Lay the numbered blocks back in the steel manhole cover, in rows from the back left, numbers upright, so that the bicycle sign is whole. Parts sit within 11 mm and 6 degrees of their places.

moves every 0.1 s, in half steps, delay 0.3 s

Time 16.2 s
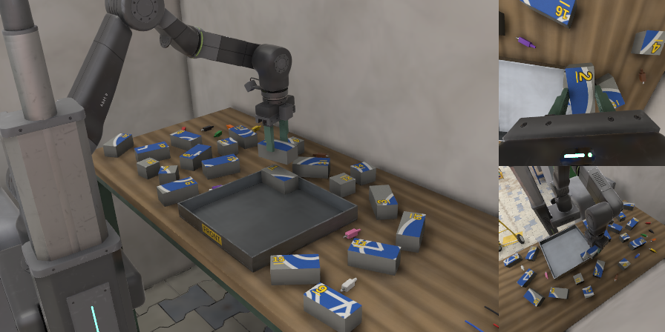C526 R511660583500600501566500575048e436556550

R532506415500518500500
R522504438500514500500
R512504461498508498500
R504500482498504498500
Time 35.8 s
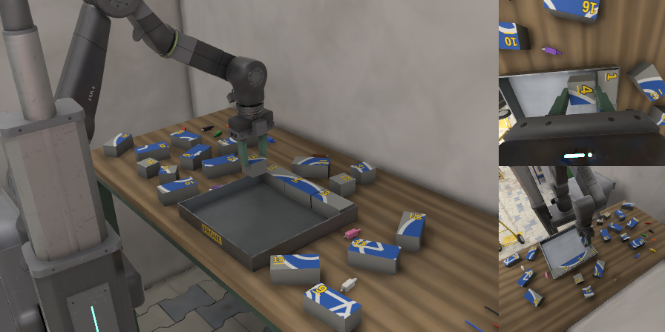C526 R493664574500600500580500560048e426547545

R498518496
R498532498
R498540500
R496540502
R496536504
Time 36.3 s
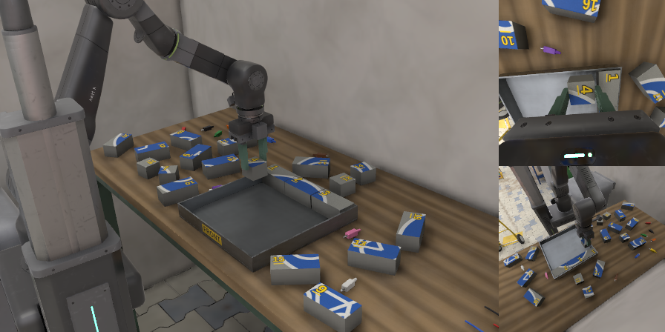C526 R493669573500600500580500560048e428549546

R498526504
R498516502500500500510
R498506500500500500505
hold
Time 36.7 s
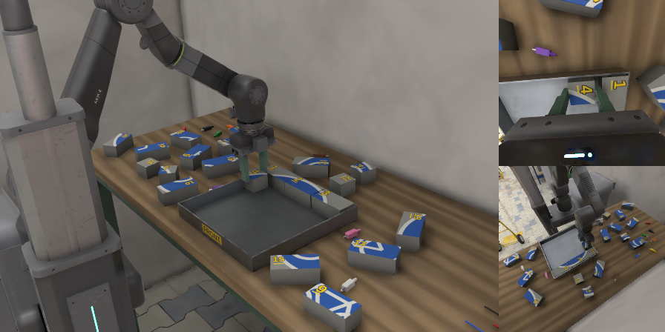C526 R493677574500600500580500560048e431552549

hold
hold
hold
R498498500502500498500
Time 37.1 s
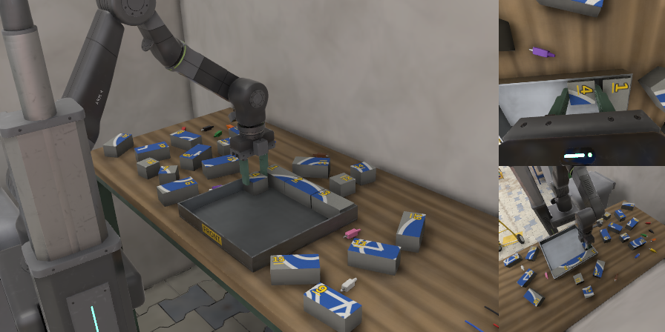C526 R492677574500600500580500560053e432553549

R498494500509500489500
R498488500516500477500
R498484502518500476500
R502488504516500479500
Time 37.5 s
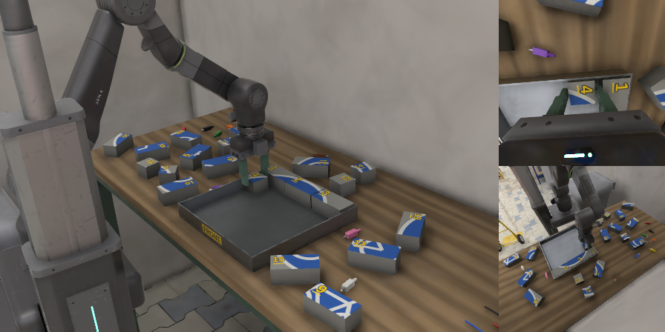C526 R493677574503600503580496560053e431551548

R511494509509500487500
R519498514
R515498511
hold
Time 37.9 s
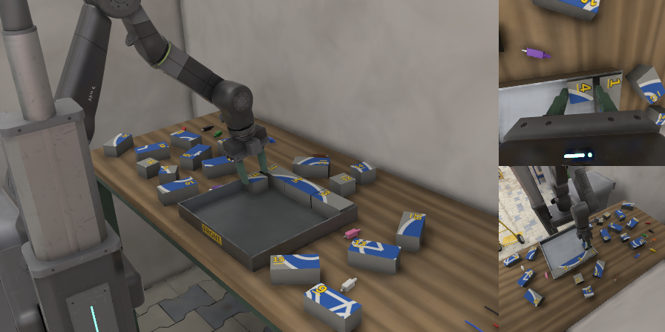C526 R493674575518597514578478559053e426548545

hold
hold
R496484500
R492468501500502500507
R479462510496510504500
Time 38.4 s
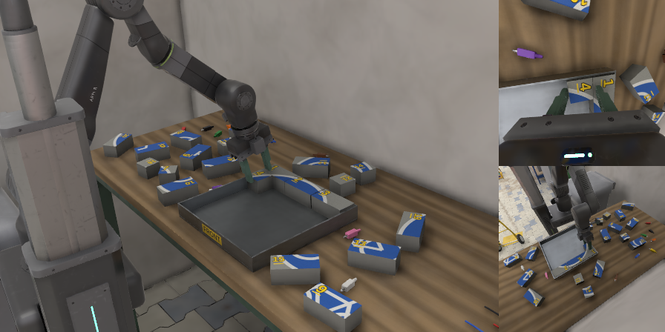C526 R496674576518597514578477559053e427548546

R462466523493522509500
R438472540493536513500
R417478554493550513500
R401486567495558514500
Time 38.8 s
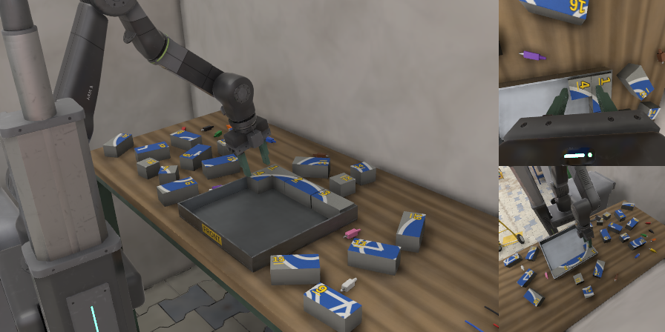C526 R493668578516598511581480555053e421545545

R395494572497562516500
R395498572499564516500
R395500574501566514500
R395500574501566510500
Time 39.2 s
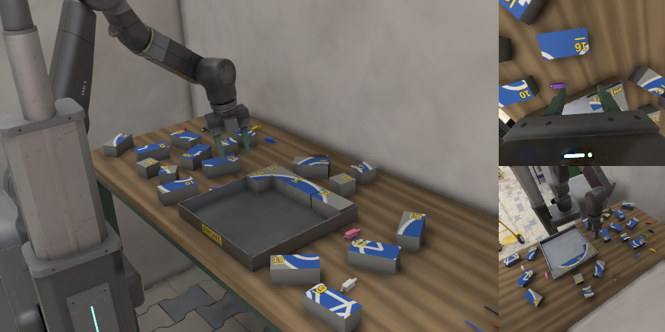C526 R474664591509600502598491520060e412544550

R396500577502564504500
R398500577502564500500
R399502575502564500500
R399504575502564502500
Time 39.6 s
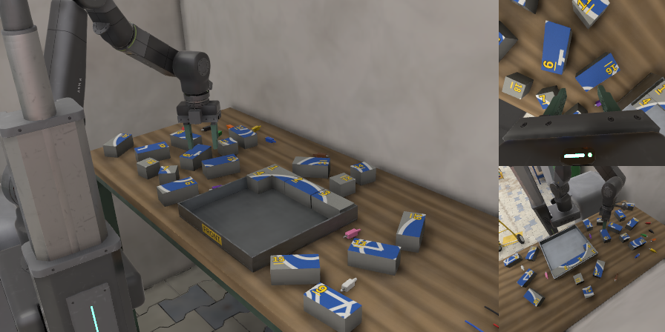C526 R449664609501600499594499466060e403544557

R399506575502564502500
R407510570502560500500
R418510559502552500500
R440508543502538500500
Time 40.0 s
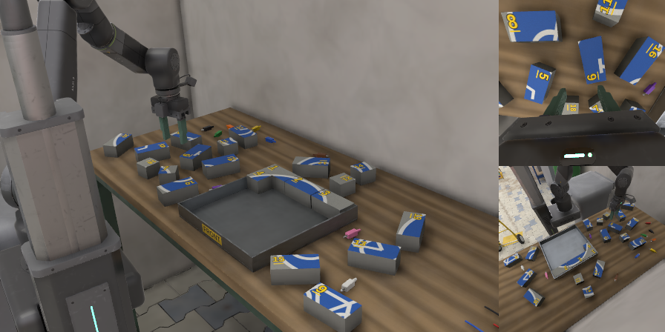C526 R429665624500600499572499430060e393546564

R461506527500526502500
R483502512
R494500503502504500500
hold
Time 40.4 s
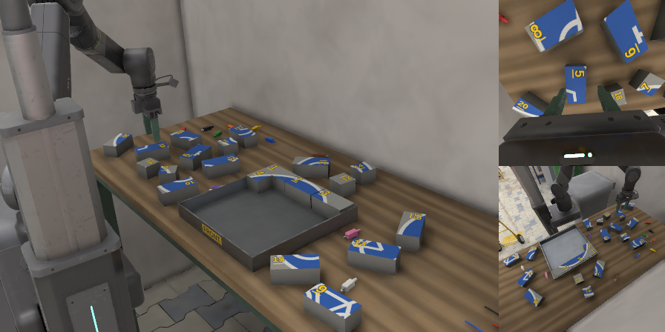C526 R413667635501600499544499410060e387549570

R500498496
hold
hold
hold
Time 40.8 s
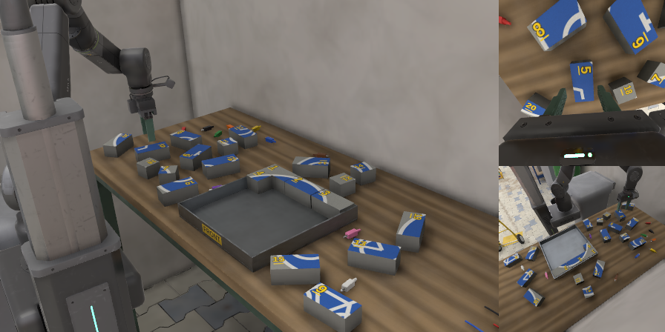C526 R412667637500600500540500408060e387549570

R500498496
hold
hold
hold
R500520496
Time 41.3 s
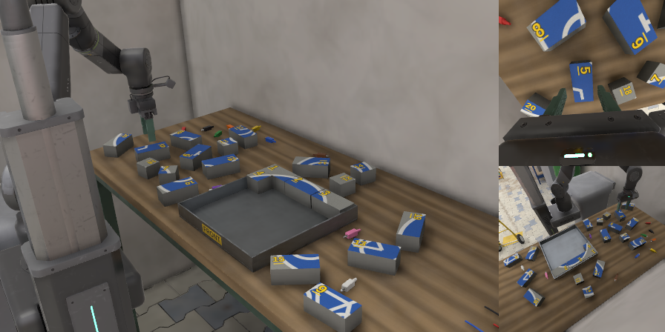C526 R412667636500600500540500409060e387549570

R500542496
R500548498
R498540498500498500460
R498526498500498500460
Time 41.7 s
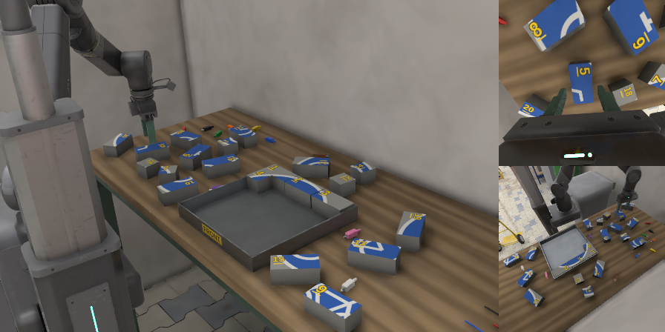C526 R413672636500600500540500409060e388551572

R500510498500500500460
R500502498
R500498498502500500460
R498498498502500500490
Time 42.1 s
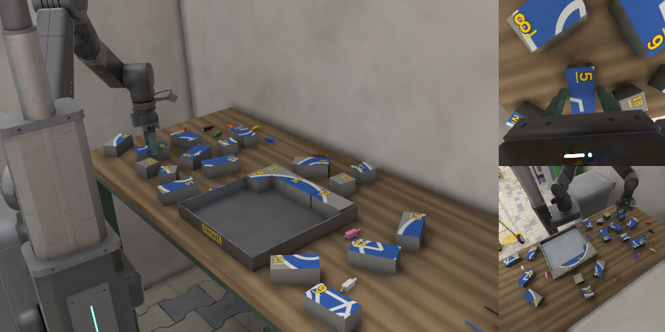C526 R413678636500600499541499409052e388553576

R498500498500500500490
R498500498500500500490
hold
hold
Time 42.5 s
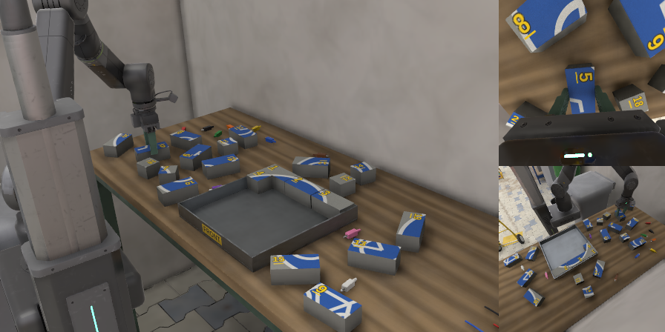C526 R413678636500600500541500409048e388553576

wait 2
R500482498
R500462498
R500440498
R502430496
R513442485500492500500
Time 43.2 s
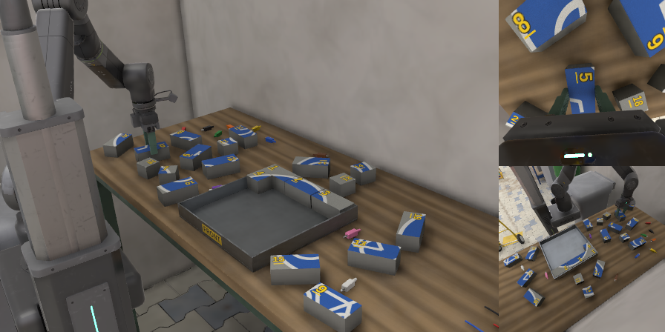C526 R413676636500600500541500409048e388552574

R529460473500482500500
R550472455500470500500
R570478438500462500500
R581484427500456500500
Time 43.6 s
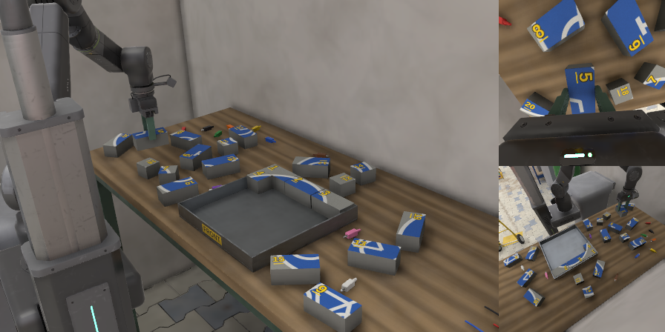C526 R416664634500600500547500412048e388547567

R585490424500452500500
R588494422500450500500
R588496422500450498500
R588496422500448498500
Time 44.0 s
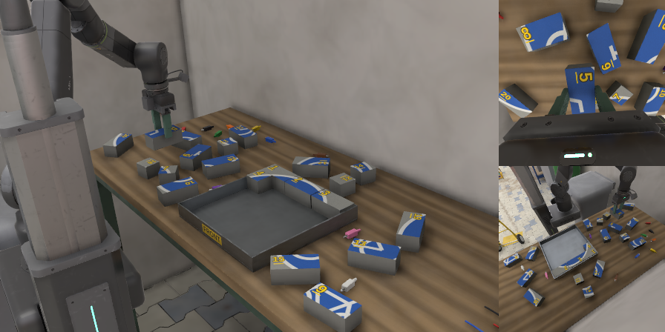C526 R430661621499600500570500428048e395543558

R587496424500448500500
R589498424498450500500
R590498422498450498500
R588496422500450498500
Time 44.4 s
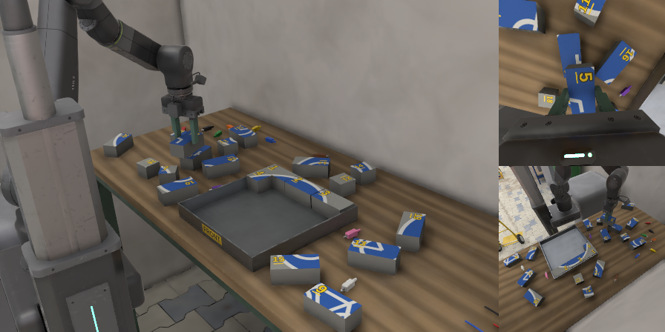C526 R452661602499600500593501465048e404542551

R587496424500450500500
R587498424500450500500
R587500424500450500500
R587500424500450498500
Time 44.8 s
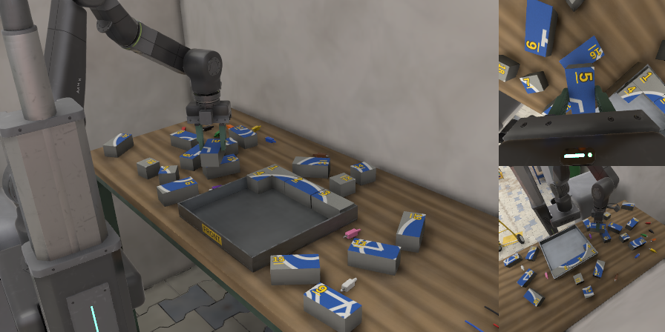C526 R472661586500600500600500502048e413542546

R587502426500450498500
R581506429498454498500
R570508438498460498500
R550506457500470500500
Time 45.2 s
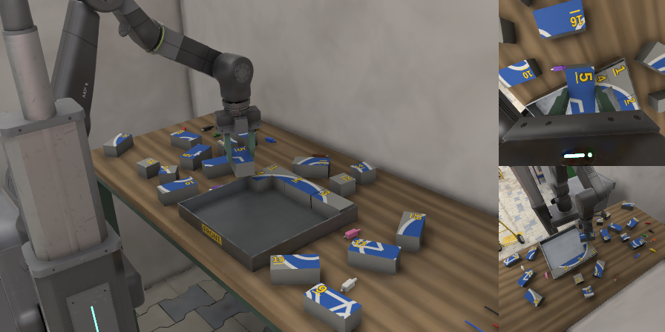C526 R489661571500600501594500535048e424545541

R533504473500480500500
R515502487
hold
hold
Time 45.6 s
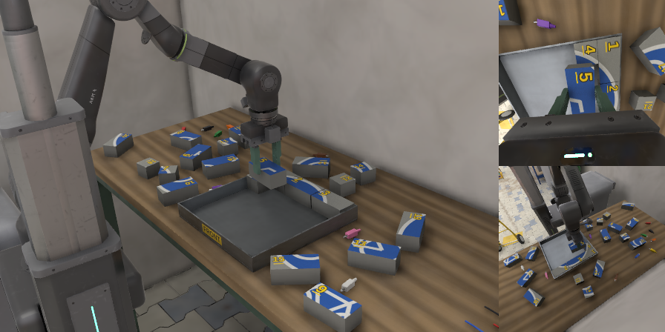C526 R503663559499600500581500558048e432549539

hold
hold
R496496502
R496496504
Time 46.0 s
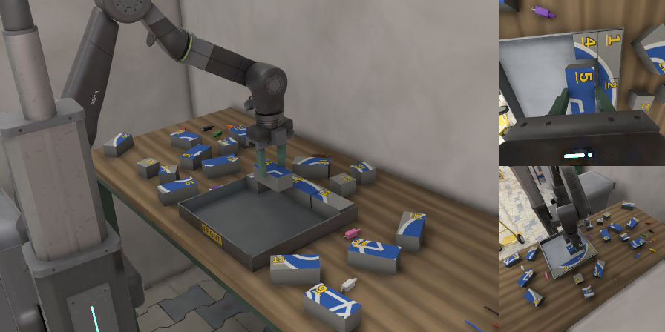C526 R504664558500600500580500560048e433549539

R496496504
hold
hold
R498504500500498500500
R498514500
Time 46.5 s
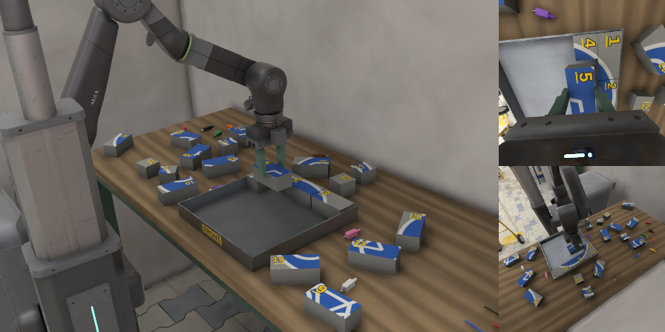C526 R504664559500600500580500560048e432549539

R496528502
R496538502
R498540504
R496536504
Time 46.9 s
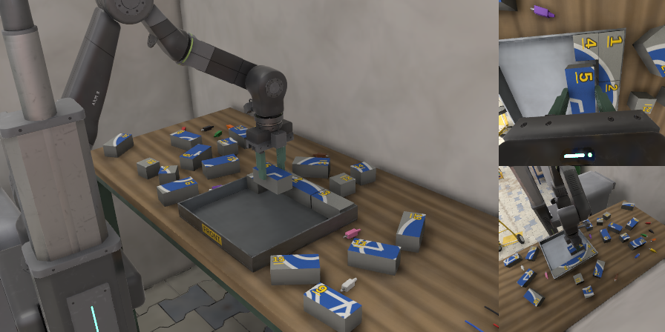C526 R504668559500600500579500561048e434550540

R496524504
R496516502500500500510
R498506500500500500505
R498500500
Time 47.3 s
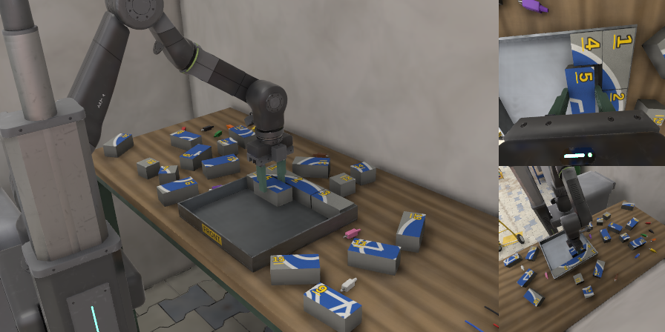C526 R504677559500600500579500561048e438554542

hold
hold
hold
R498498500500500498500
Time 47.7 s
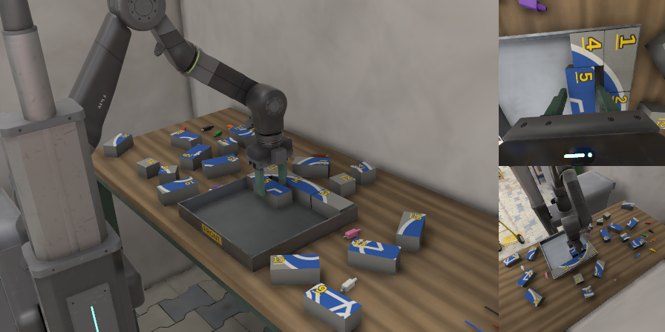C526 R503677559500600500579500561053e439554543

R498492500509500489500
R498488500516500477500
R498486500518500476500
R502488504516500479500
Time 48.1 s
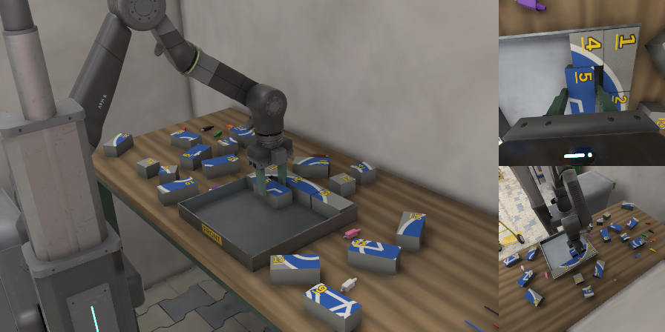C526 R504677560503600503579496561053e437553542

R511492511509500487500
R519496514
R515500513
hold
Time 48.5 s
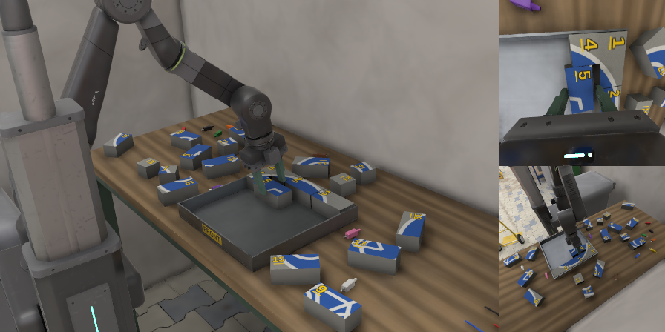C526 R504674560518598513578478559054e433549539

R500498502
hold
R500496500
R498482500
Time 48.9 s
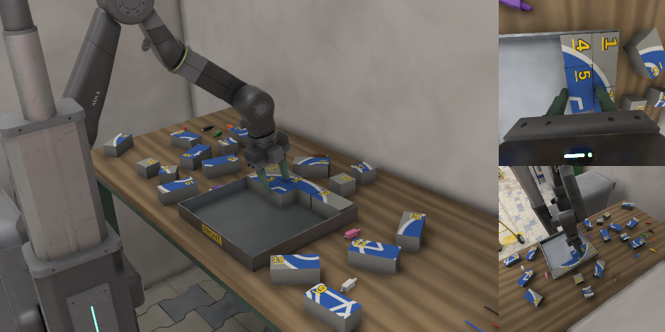C526 R507675562518597514577478559054e434550539

R494468501500502500507
R481462512498508504500
R465466527493516509500
R447472551491528513500
R431480570493538513500
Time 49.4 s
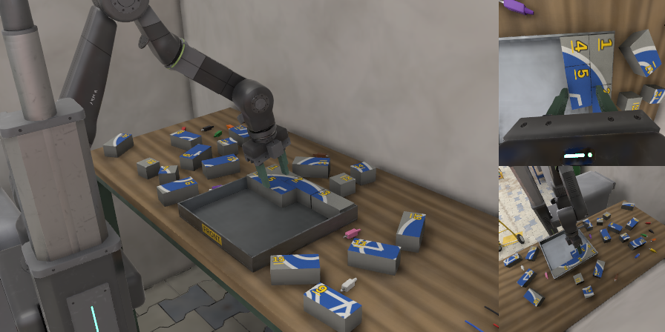C526 R505669563517598513579479557053e430547538

R418486581495542514500
R412492586495546514500
R411498590497548516500
R411500590499548516500
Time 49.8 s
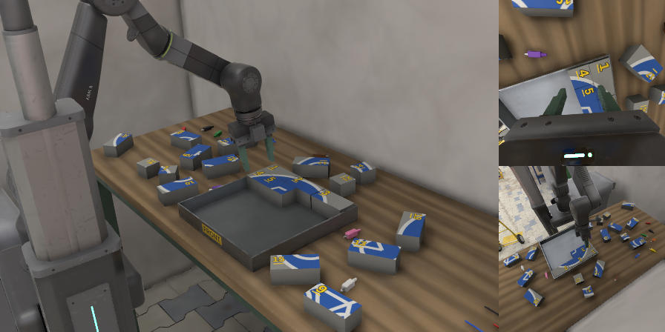C526 R491664577509600504593490536060e422545545

R413500590499550510500
R415502590500550502500
R415504590502548500500
R417506589502548500500
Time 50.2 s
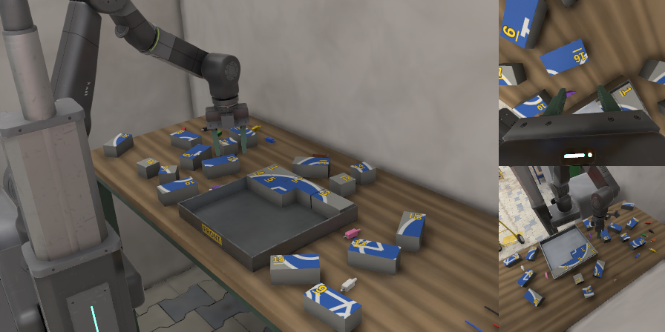C526 R470664599500600499600500495060e415546554

R424508583502544502500
R433510572502538502500
R451508552500528500500
R469506533500518500500
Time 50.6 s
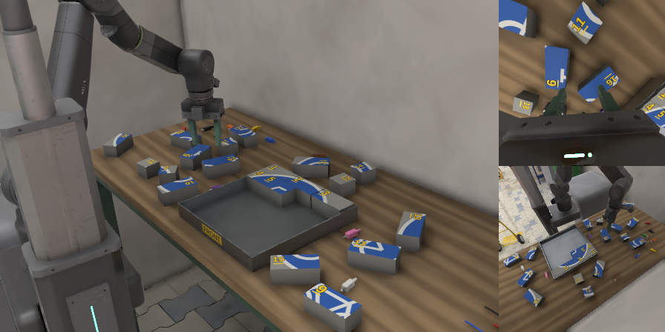C526 R455666616500600500594500465060e407548562

R485504515502510500500
hold
hold
hold
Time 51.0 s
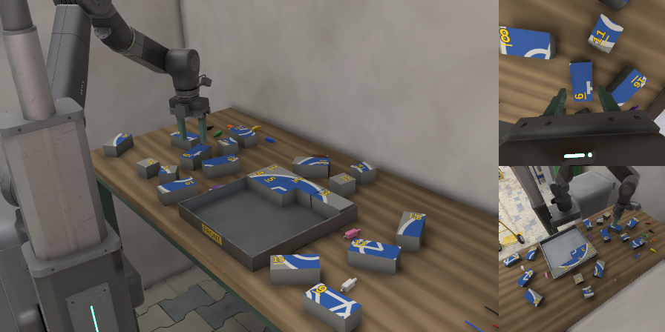C526 R447667625500600499587499451060e404550567

hold
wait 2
R500498496
hold
hold
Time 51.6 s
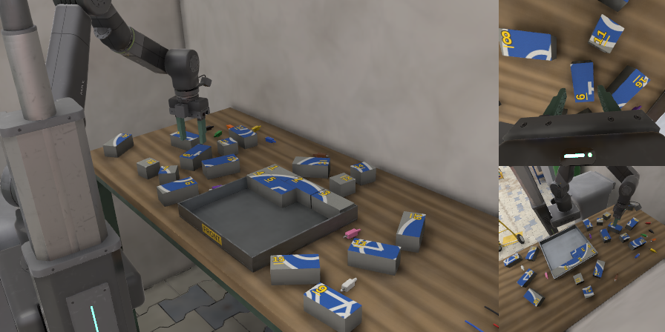C526 R447667625500600500587500451060e404550567

hold
R500520498
R500540496
R500548496
R500540498500500500460
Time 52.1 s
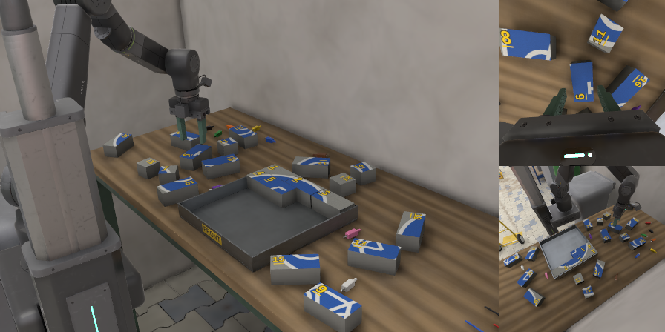C526 R447669624500600500587500451060e404550568

R500526500500500500460
R498512498500500500460
R498502498500500500460
R498502498500500500490
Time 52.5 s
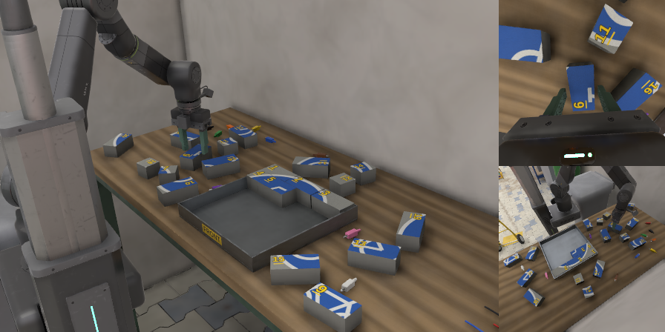C526 R448677624500600500587500451059e407554572

R498502498500500500490
R498502498500500500490
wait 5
R498484498
R498464498
R498440500
R500428496502502500500
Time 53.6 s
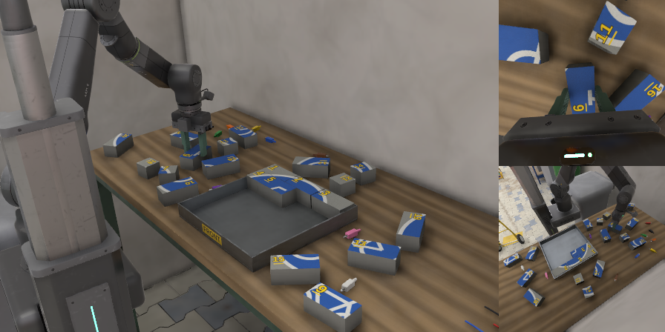C526 R448677624500600499587500451048e406554572

R512440483502510500500
R527460466500522500500
R545472444500536500500
R559476425500548500500
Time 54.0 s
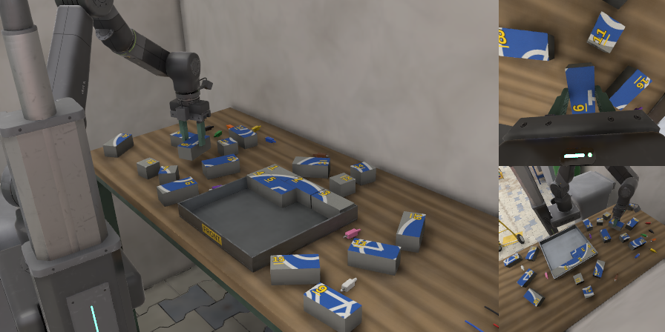C526 R448665623500600500585500448048e404549565

R571484412500556500500
R575492409500560500500
R575496405498562500500
R575496405498562498500
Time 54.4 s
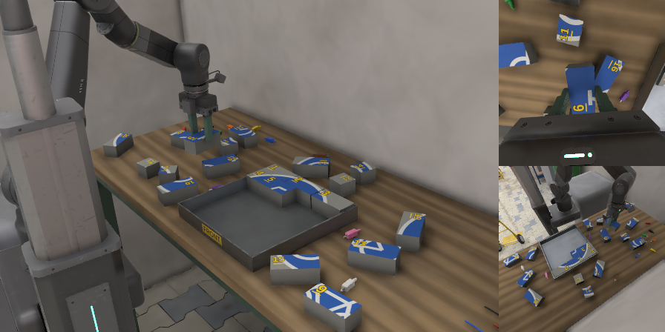C526 R459660610499600500567501426048e409545556

R577496407500562498500
R577496407500562500500
R577496407500560500500
R575498407498560498500
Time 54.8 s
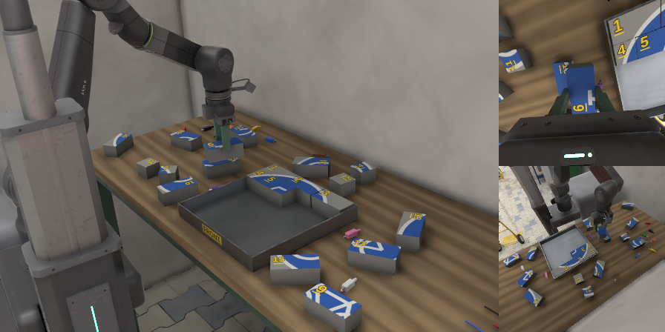C526 R478660587500600500520500402048e416544548

R575498407498562498500
R577498407500562500500
R577500407500562500500
R575504409498560500500
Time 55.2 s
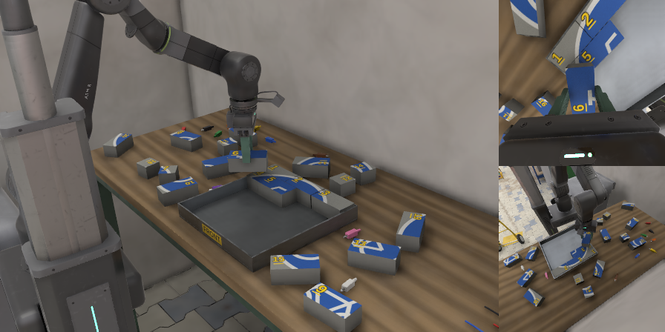C526 R495660567500600500474500403048e426546541

R568506416498556498500
R559506427500550498500
R543506448500536498500
R527504466500522500500
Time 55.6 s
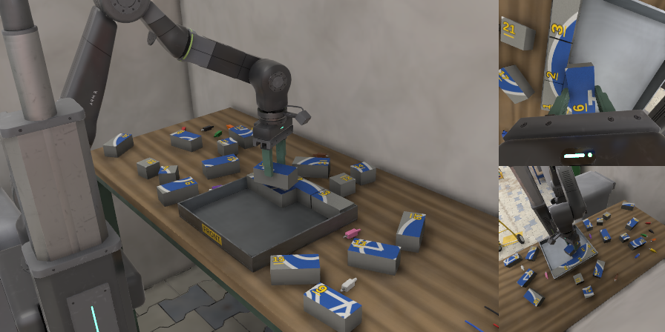C526 R510661549499600500438500422048e437550534

R511500485498510500500
hold
hold
hold
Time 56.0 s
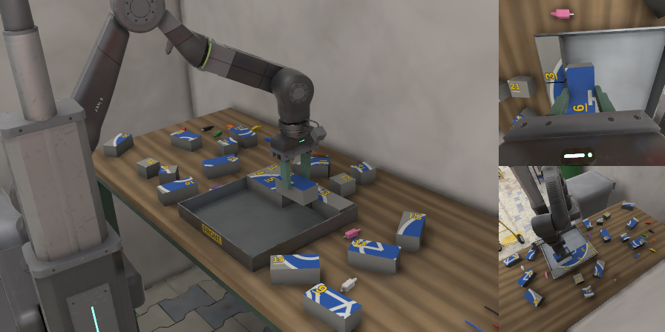C526 R519663539499600500421500439048e442553531

hold
R496496502
R496496504
hold
hold
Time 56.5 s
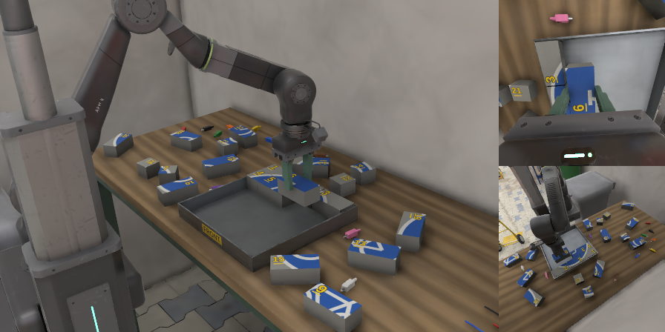C526 R519663539500600500421500439048e442553531

hold
R498504500
R498516500
R498530502
R498538502
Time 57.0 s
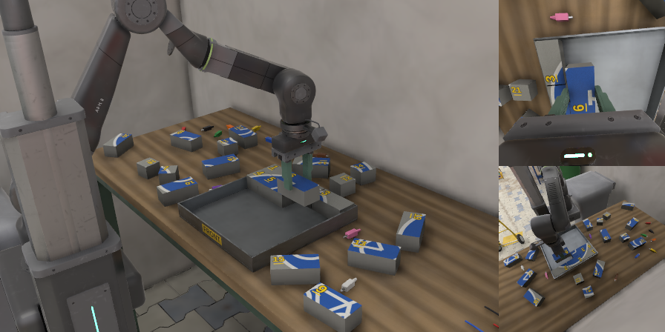C526 R519664539500600500421500439048e442553531

R496538504
R495534506
R496524504
R496516502502500500510
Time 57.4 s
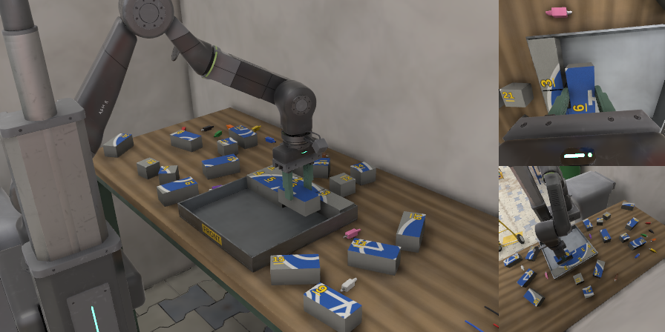C526 R519672539500600500421499439048e446556533

R496506500502500498505
hold
hold
hold
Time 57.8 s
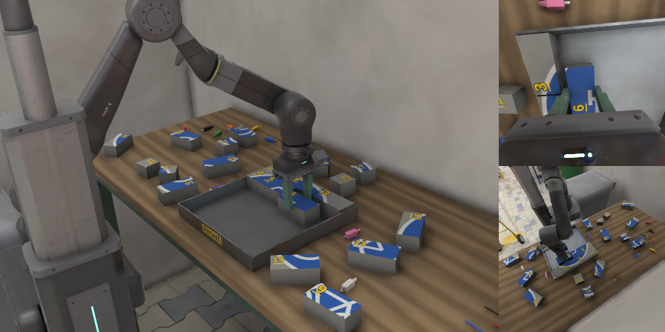C526 R518677540500600501421501439058e448558533

hold
hold
R498494502507500489500
R500490502516500479500
R498486500518500476500
